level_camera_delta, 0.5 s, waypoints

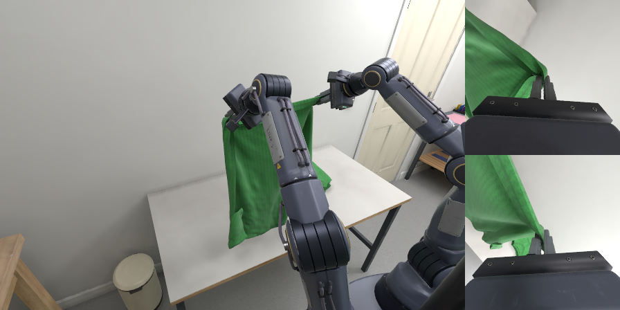R 300 301 810, -41 58 71, 2 -77 64, 5. L -8 299 671, -40 58 71, -63 -74 24, 5. Base. Camera 1016, 0 55 84, 100 1 0

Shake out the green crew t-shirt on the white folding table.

R499495500500500502502 L500497500501500501495
